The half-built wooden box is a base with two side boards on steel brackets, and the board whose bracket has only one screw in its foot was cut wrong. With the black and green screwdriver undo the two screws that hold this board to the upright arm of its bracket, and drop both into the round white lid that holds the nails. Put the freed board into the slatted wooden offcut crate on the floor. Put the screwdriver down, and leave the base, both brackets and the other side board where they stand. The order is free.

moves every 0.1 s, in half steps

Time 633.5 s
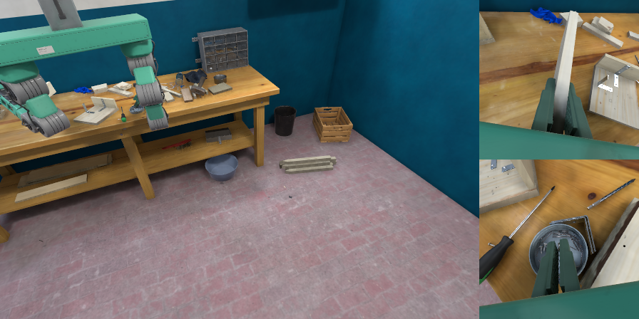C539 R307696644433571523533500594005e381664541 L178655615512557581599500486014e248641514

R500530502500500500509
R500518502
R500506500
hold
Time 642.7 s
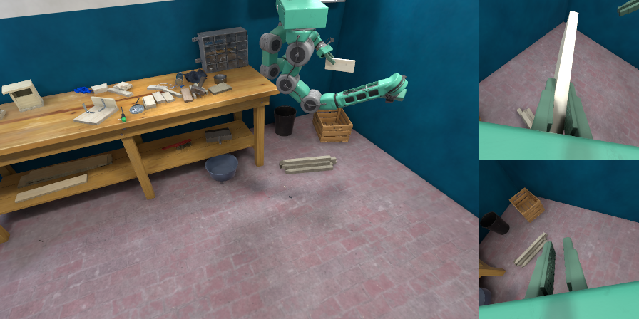C539 R697665568542564564584500445015e588657560 L655651676560557444432500427014e542651667

B545528500
B549530500
B552532500
B555534499
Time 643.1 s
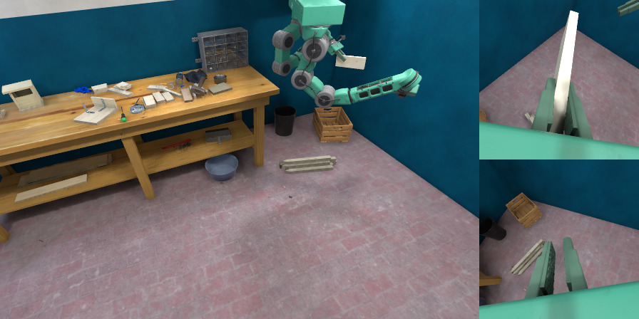C539 R719665580542564564584500445015e610657572 L677651688560558444432500427014e564651679

B557536500
B558536500
B560537500
B561538500
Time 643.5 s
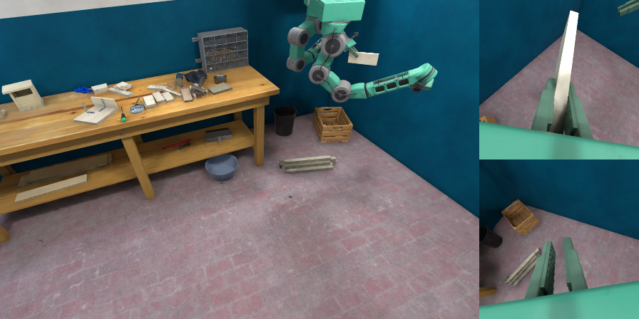C539 R745665594542564564584500445015e637657587 L704651703560558444432500427014e591651693

B561538500
B560537500
B559536500
B558535500
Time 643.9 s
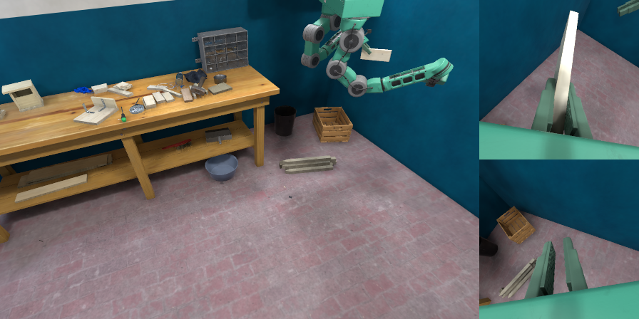C539 R773665609542564564584500445015e665657602 L732651718560558444432500427014e619651708

B555534500
B552532500
B550531500
B545528500
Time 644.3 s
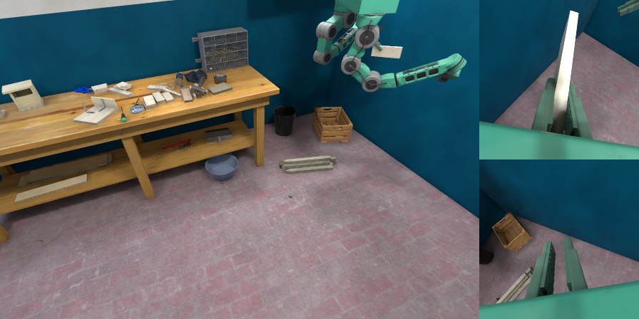C539 R798665623542564564584500445015e689657615 L756651731560558444432500427014e643651722

B542526500
B537523500
B532520500
B527517500
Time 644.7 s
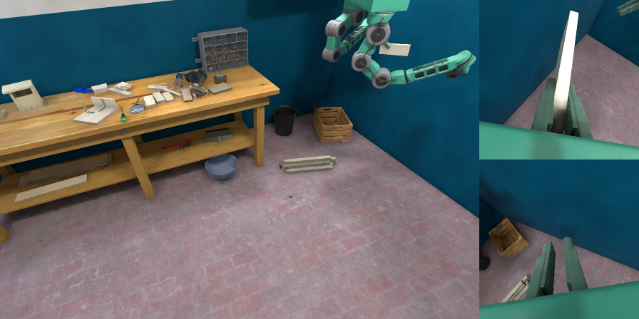C539 R815664632542564564584500445015e706657625 L774651741560558444432500427014e660651731

B522514500
B517510500
B511507500
B505503500
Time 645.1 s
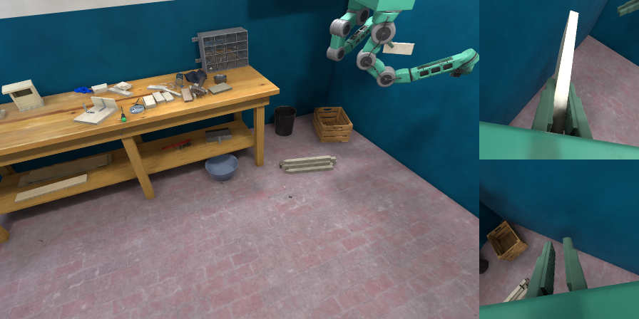C539 R823664637542564564584500445015e714657629 L782651745560557444432500427014e668651736

hold
hold
hold
hold
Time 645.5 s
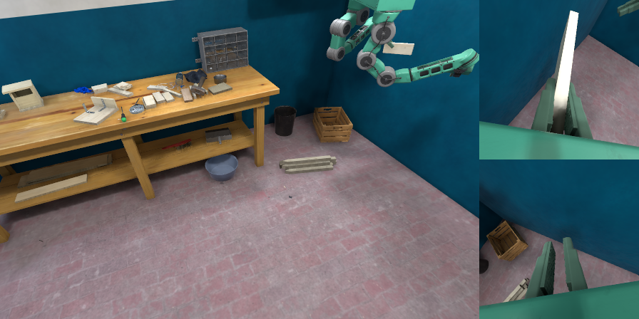C539 R823665636542564564584500445015e714657629 L781651745560558444432500427014e669651736

hold
hold
hold
R500504500 L500502500
